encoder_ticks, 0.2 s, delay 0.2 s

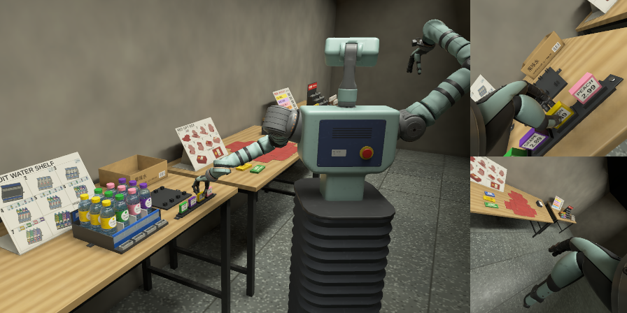R joints 7 130 22 86 152 -94 41, 382 -411 611, 0 0 -100, 100 0 0, 81, tips 13 -10 103, 18 89 104, 3 90 105. L joints 72 -1 134 104 5 -49 -62, 339 554 45, 9 15 -99, -49 -86 -17, 17, tips 13 -25 105, 18 -54 106, 3 -55 105. Torso joints 375. Base. Camera -1354 420 759, 95 -2 -30, -2 -100 0
2128,3525,2301,3029,3777,978,2519,81,13,-10,103,18,89,104,3,90,105,2866,2034,3572,3234,2110,1494,1344,17,13,-25,105,18,-54,106,3,-55,105,375,0,0,2048

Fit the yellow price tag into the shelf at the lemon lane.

2128,3524,2301,3031,3776,980,2520,81,13,-10,103,18,89,104,3,90,105,2856,2031,3574,3223,2124,1504,1333,0,12,-32,105,18,-46,106,3,-47,105,375,0,0,2048
